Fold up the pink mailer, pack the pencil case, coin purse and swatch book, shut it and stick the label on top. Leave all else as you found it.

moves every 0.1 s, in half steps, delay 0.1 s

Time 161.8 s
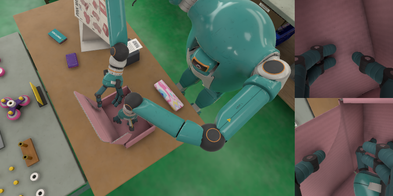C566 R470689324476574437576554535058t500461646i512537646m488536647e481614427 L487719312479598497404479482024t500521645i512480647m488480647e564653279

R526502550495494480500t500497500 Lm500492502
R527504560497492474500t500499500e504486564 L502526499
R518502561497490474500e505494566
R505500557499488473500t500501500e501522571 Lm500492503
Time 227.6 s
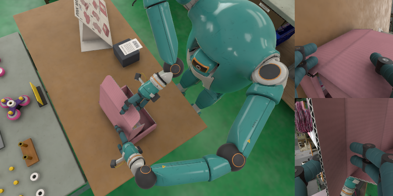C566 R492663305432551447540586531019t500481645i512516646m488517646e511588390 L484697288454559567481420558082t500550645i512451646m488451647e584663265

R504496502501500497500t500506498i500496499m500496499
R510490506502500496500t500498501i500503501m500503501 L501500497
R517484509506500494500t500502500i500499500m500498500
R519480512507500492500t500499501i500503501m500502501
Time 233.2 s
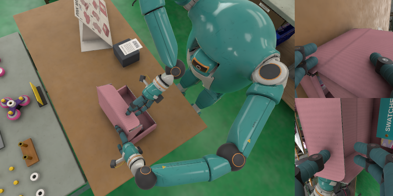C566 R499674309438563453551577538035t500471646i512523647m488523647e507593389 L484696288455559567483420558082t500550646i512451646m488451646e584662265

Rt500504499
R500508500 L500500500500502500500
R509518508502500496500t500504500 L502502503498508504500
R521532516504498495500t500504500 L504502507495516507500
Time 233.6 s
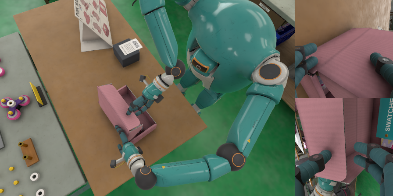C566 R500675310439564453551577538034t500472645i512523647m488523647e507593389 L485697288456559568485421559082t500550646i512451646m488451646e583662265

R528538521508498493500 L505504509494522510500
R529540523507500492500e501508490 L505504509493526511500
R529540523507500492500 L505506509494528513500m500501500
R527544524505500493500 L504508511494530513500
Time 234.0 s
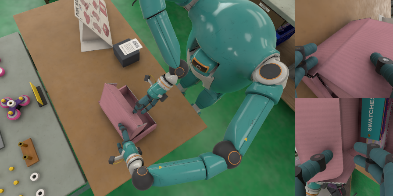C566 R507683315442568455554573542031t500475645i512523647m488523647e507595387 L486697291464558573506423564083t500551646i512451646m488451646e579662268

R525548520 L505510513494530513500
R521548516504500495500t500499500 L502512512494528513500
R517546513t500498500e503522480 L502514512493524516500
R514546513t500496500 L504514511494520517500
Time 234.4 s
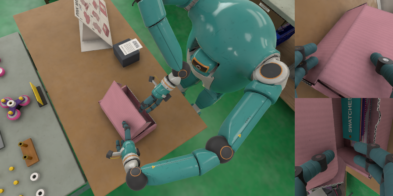C566 R511692319444570457556571543029t500477645i512523647m488523647e507600383 L486699293472558576523427565082t500551645i512451646m488451646e574662272

R512542509498500501500 L505514509493516516500t500499500
R508536507498500504500t500495501 L504512507494512513500
R507530505498500504500 L504514507494510510500
R507526505t500500501 L503514505496508509500
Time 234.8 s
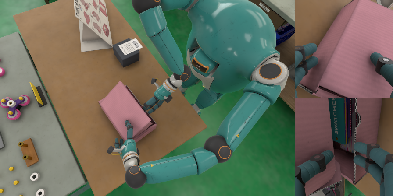C566 R513700320443569456554573542031t500475645i512523647m488523647e507606379 L487701295473558577537433564082t500550645i512451646m488451646e574664272

R507520505498500504500t500504500i500495499m500496499 L505514504496506509500
R507514505498500504500t500509497i500491497m500491497 L505514504495506507500
R504508502t500498501i500501500m500501500
Rt500494503i500504501 L501508502
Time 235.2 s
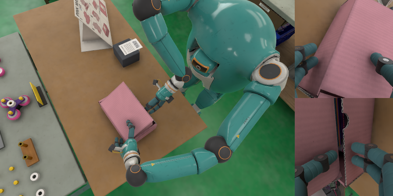C566 R515703321441567455553574541017t500483642i512518645m488518645e508609377 L487703296473558577542436564082t500551645i512451646m488451646e575665272

Rt500490504
Rt500491503
Rt500491502 Lt500498500
Rt500491502 L502506499498500501500
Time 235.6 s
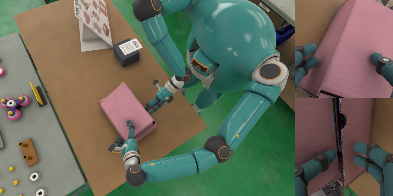C566 R515703322441567455553574541028t500478645i512523647m488523647e508610377 L487703296473558577542436564083t500551645i512451646m488451646e575665272

hold
hold
Rt500493502
Lt500498501
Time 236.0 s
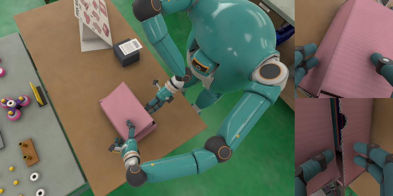C566 R515703322441567455553574541031t500475646i512523647m488523647e508610377 L487703295473558577542436564083t500551645i512451646m488451646e575665272

Rt500494501 L501510502497502502500
L502512503496504505500t500497501
R501496502e504492500 L502514503496506505500
R507494505502500496500t500495501e507490501
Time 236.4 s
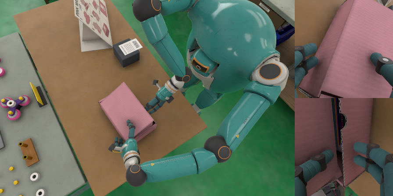C566 R515703322441567455553574541031t500475646i512523647m488523647e508609376 L487703296473558577545437563082t500551646i512451646m488451646e574665272

R512494509504502495500 L503510501t500497500
R512494509504502495500 L503510501497500502500
R512494509504500495500 L503510501t500497500
R512492509504500495500
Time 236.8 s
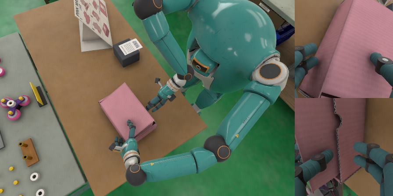C566 R518702324444571457556571543031t500475646i512523647m488523647e508607377 L488704296473558577546438563082t500550646i512451646m488451646e575666272

R513482511505500493500t500497500
R516470512509500488500t500501500 L502506499498500501500
R520464514512500484500t500504499e497456531
R518462515512500484500t500504499 L502508499497500502500
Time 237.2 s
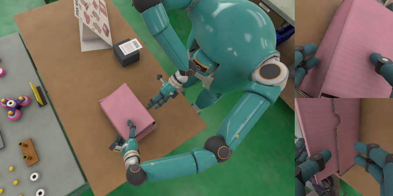C566 R522697327449577461561564547033t500473646i512523647m488523647e508601382 L488704296473558577547438563082t500550646i512451646m488451646e575666272

R498462517512500481500 L501514502495506507500
R471464521514500480500 L498518504493512516500
R452466525515500478500 L498524505493512516500
R449466527514500476500 L499520503496506509500t500498500
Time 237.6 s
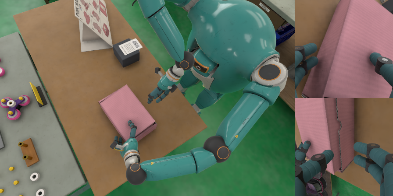C566 R518689332461587469569549552030t500475645i512523647m488523647e501595395 L488707297474558577556444562081t500549646i512451646m488451646e575668273

R449466527512500477500e467488579 L500516500498502504500
R450468526513498479500 L500516500
R449468524515498478500
R450470526515500478500 L502512499
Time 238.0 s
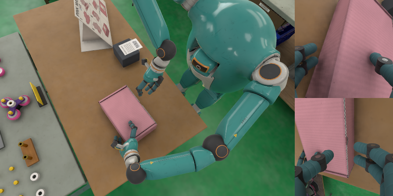C566 R507682338477595478576532557030t500475645i512523647m488523647e494594411 L488709297473558577557445561081t500550645i512451646m488451646e574668274

R464476518509500483500 Lt500498500
Lt500498500
hold
R500500500
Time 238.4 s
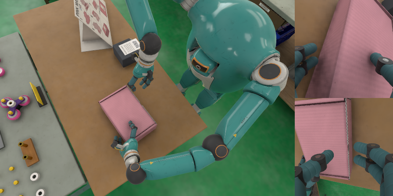C566 R503679340484597482578524558030t500475645i512523647m488523647e492595417 L488709297474558577557445561082t500550645i512451646m488451646e574668274

hold
L499496494
L498478488
L502450476
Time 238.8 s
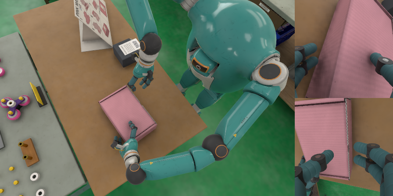C566 R503679340484597482578524558030t500475645i512523647m488523647e492595417 L487707296474559577557445561081t500549645i512451646m488451646e574667274

L512424464t500501500
L525416458497494495500
L534422462496486489500
L534442471493478483500
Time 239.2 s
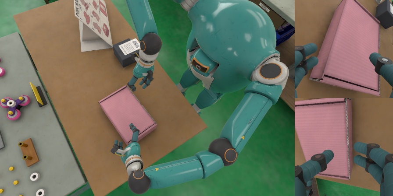C566 R503679340484597482578524558030t500475645i512523647m488523647e492595417 L492691288472561574552445565081t500550645i512451646m488451646e580659267

L533462481493472479500
L532476487492470477500
L531482489491470475500
L529482490491472475500
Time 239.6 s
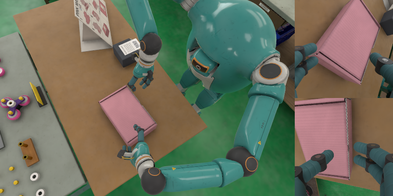C566 R503679340484597482578524558030t500475645i512523647m488523647e492595417 L500684284468572561524443579081t500550645i512451646m488451646e590654260

L527482491492472477500
L530484492492470477500
L530486492493468479500t500498500i500502500m500502500
L529488495495468480500t500490500i500510500m500511500
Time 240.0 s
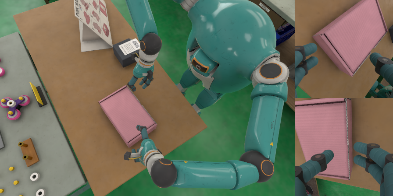C566 R503679340484597482578524558030t500475645i512523647m488523647e492595417 L505681283468580551499446584081t500549645i512451646m488452646e597647256

L530492497495468480500t500488500i500512500m500513500
L530494497496466481500i500512500m500512500
L531496498497464483500t500491500i500512500m500512500
L532498500498464485500t500489500i500512500m500512500
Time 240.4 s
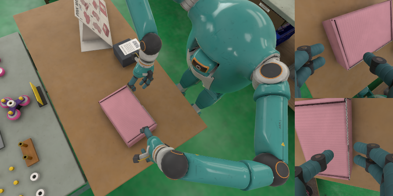C566 R503679340484597482578524558030t500475645i512523647m488523647e492595417 L512680282468586541471450582055t500537645i512465647m488466646e604643254

L532500500499464487500t500489500i500512500m500512500
L531502501500464488500t500488500i500512500m500512500
L531504501500464488500t500488500i500512500m500512500e532478496
L531504503500464488500t500488500i500512500m500511500
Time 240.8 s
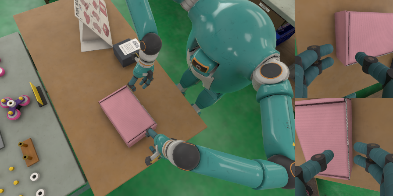C566 R503679340484597482578524558030t500475645i512523647m488523647e492595417 L518681282467589531446455571026t500523645i512479647m488480647e611638253

L531504503500462488500t500498500i500502500m500501500
L531506503500462488500t500489496i500509497m500508497
L531504501501464490500t500496500i500503500m500503500
L529504502503464489500t500490497i500508498m500508498
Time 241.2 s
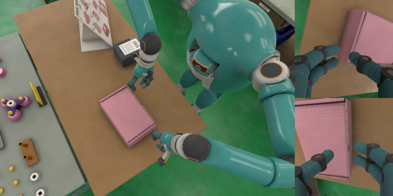C566 R503679340484597482578524558030t500475645i512523647m488523647e492595417 L525682282467592522425460553008t500513644i512488645m488488645e618635253

L530504504502462487500t500503502i500498501m500498501
L531504503499462487500t500496499i500503499m500503499
L531504503500464488500t500503502i500498501m500498501
L531504501500464488500t500496498i500503499m500503499
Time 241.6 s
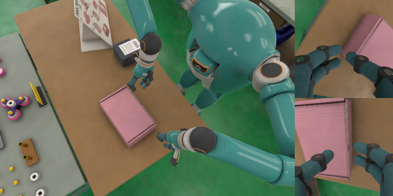C566 R503679340484597482578524558030t500475645i512523647m488523647e492595417 L532683282470594514410467529004t500511644i512490645m488489645e621632253

L529504502500462488500t500503501i500498501m500499501
L529504502500462488500t500502501
L529504502500464488500i500498501m500498501
L529504502500464488500
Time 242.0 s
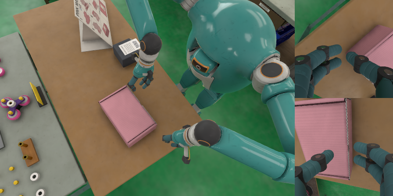C566 R503679340484597482578524558030t500475645i512523647m488523647e492595417 L538684282475597506403475503007t500513645i512488646m488489646e623631253

L531504503500462488500
L531504503500462488500e504486502
L529504502500462488500
L529504502500464488500
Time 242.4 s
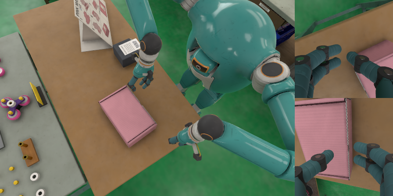C566 R503679340484597482578524558030t500475645i512523647m488523647e492595417 L545684283483599500404483476008t500513645i512488646m488488646e624628253

L529504502502464487500
L529504502502462487500
L529504502500464488500
L522502502500474491500
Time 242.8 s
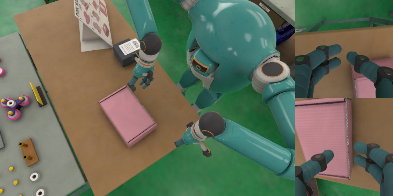C566 R503679340484597482578524558030t500475645i512523647m488523647e492595417 L552685283492600498413492451008t500513645i512488646m488488646e625628253

hold
hold
hold
hold
B497504500
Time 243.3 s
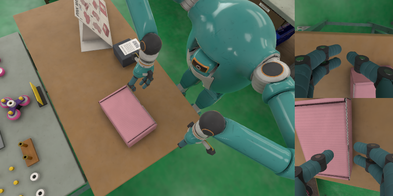C566 R503679340484597482578524558030t500475645i512523647m488523647e492595417 L553685283494600497416493446008t500513645i512488646m488488646e624628253

B493509500
B488515500
R505498497 B484520500
B480524500
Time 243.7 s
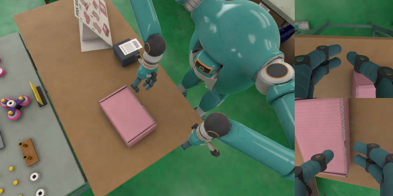C566 R511679337484597482578524558030t500475645i512523647m488523647e499595414 L561685280494600497416494446008t500513645i512488646m488488646e631628251

B476528500
B474532500
B472534500
B471536500
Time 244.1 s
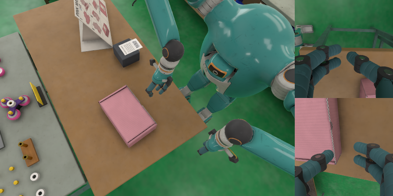C566 R526679332484597482578524558030t500475645i512523647m488523647e515595409 L576685275494600497416493446008t500513645i512488646m488488646e648628246

B470537500
B470537500
B471535500
B473533500
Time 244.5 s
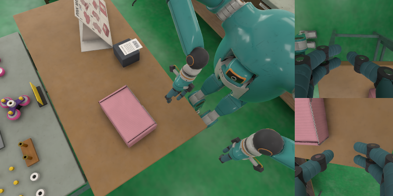C566 R546679326484597482578524558030t500475645i512523647m488523647e535595403 L595685269494600497416493446008t500513645i512488646m488488646e667628239

B475531500
B477528500
B481524500
B485518500
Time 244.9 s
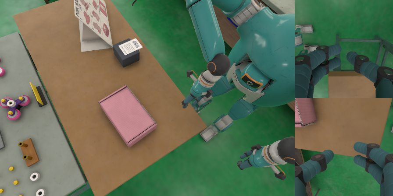C566 R562679321483597482578524558030t500475645i512523647m488523647e550595398 L612685263494600497416493446008t500513645i512488646m488488646e682628234

B489513500
B494508500
hold
hold
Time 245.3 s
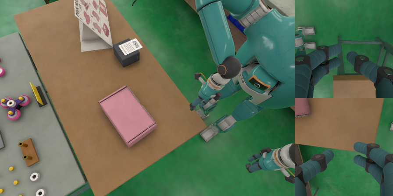C566 R565679319484597482578524558030t500475645i512523647m488523647e554595396 L615685262494600497416493446008t500513645i512488646m488488646e687628233

hold
hold
L502500499
hold
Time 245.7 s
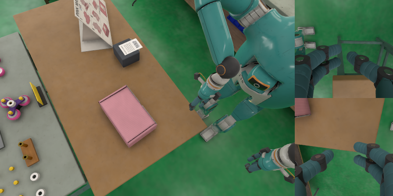C566 R565679320484597482578524558030t500475645i512523647m488523647e554595396 L615685262494600497416493447008t500513645i512488646m488488646e686628233

hold
hold
hold
R500502500499500498500
R498506501496500493500
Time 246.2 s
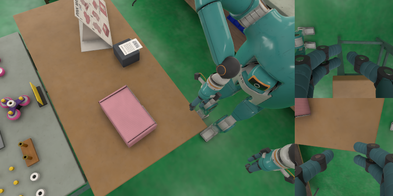C566 R565679319485597481578524558030t500475645i512523647m488523647e554595396 L615685262494600497416493446008t500513645i512488646m488488646e686628233

R497512502491498489500
R494518501487498485500
R492522502484498479500
R489524504480498477500
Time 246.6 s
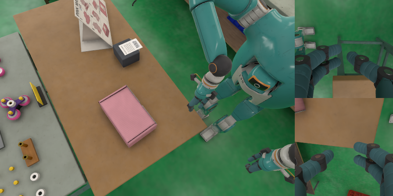C566 R564683320497596471580519557030t500475645i512523647m488523647e550601403 L615685262494600497416493446008t500513645i512488646m488488646e686628233

R482524508475500475500
R474524510468502477500
R464524518465506479500
R453522527461510481500
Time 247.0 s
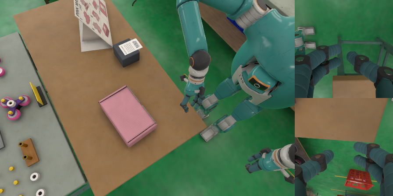C566 R559687321510587453584518552030t500475645i512523647m488523647e545612419 L615685262494600497416493446008t500513645i512488646m488488646e687628233

R443520537459514484500
R431516548458518491500
R421514563459524500500
R413512582461528508500
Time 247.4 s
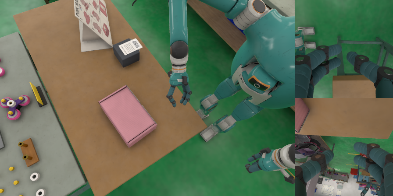C566 R544691331507569427591526533030t500475645i512523647m488523647e548622442 L615685262494600497416493446008t500513645i512488646m488488646e687628233

R408510601465530515500
R406506618472534523500
R410502634479536532500
R421498644487534537500
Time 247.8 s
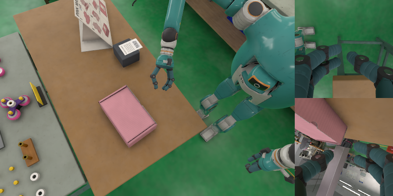C566 R524691356477550417589546504030t500475645i512523647m488523647e561624464 L615685262494600497416493446008t500513645i512488646m488488646e687628233

R433494653498532540500
R444490656507528544500
R456486654515524547500e574454541
R469482644524520546500e567446524
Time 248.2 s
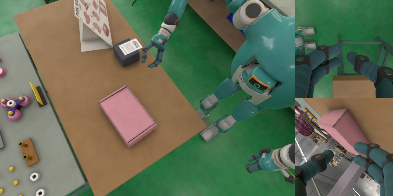C566 R511688392443540428565575490030t500475645i512523647m488523647e577617476 L615685262494600497416493446008t500513645i512488646m488488646e687628233

R482478634529518543500e561444514
R492474620532514540500e554448506
R497474603531510535500e546452499
R498478586530508529500e537458493
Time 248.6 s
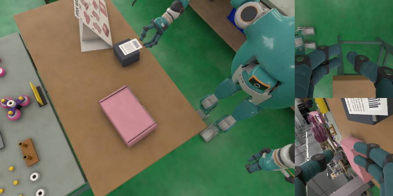C566 R509683415428536441543590502030t500475645i512523647m488523647e589606478 L615685262494600497416493446008t500513645i512488646m488488646e687628233

R502478568527506524500e529464490
R504480551523504519500e523472492
R503484537517504513500e515480494
R501494522508502507500
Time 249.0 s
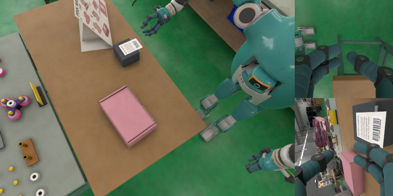C566 R509679427420535450530594517030t500475645i512523647m488523647e594599476 L615686262494600497416493446008t500513645i512488646m488488646e686628233

hold
hold
hold
R498532501495500507500t500503500i500497500m500497500
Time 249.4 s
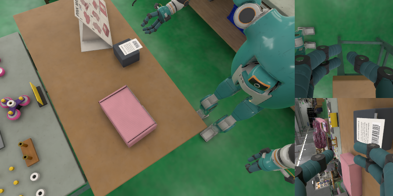C566 R509679428420534451529594518030t500475645i512523647m488523647e595599476 L615686262494600497416494446008t500513645i512488646m488488646e686628233

R494566501492498514500t500504499i500497499m500497499
R491584500489496518500t500514496i500489497m500489497
R491580500489498518500t500504499i500497499m500497499
R495570498490498515500t500511497i500491498m500491498
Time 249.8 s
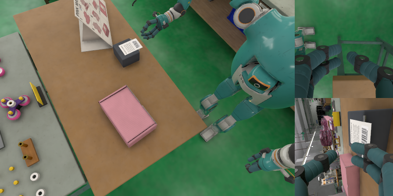C566 R507694428418521447518598511014t500485643i512516645m488516645e580614477 L615686262494600497416493446008t500513645i512488646m488488646e686628233

R493556495493498511500t500494503i500504502m500504502
R487540494495500507500t500494502
R484526488497500506500
R484512488
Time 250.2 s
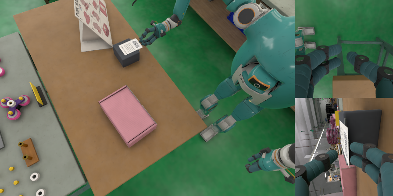C566 R505703427417513446511599507021t500480645i512519647m488519647e572626475 L615685262494600497416493446008t500513645i512488646m488488646e687628233

R485504490
R485500490
R486500492
R492500493
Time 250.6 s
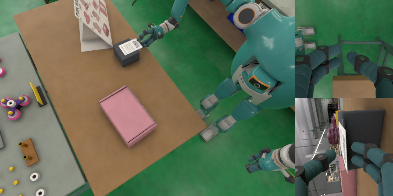C566 R501703425417512446510599507023t500479645i512520647m488520647e571627475 L615685262494600497416493446008t500513645i512488646m488488646e687628233

hold
hold
Rt500504500i500496500m500495500
Ri500495500
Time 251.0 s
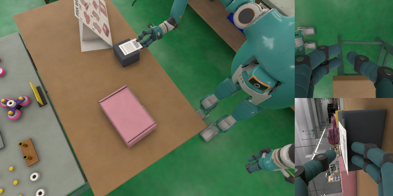C566 R501703424417512446510599507022t500480645i512519647m488519647e570627475 L615685262494600497416493446008t500513645i512488646m488488646e686628233

Rt500504500i500495500m500494500
Rt500504500i500495500m500494500
Rt500504500i500495500m500494500
Rt500504500i500495500m500494500
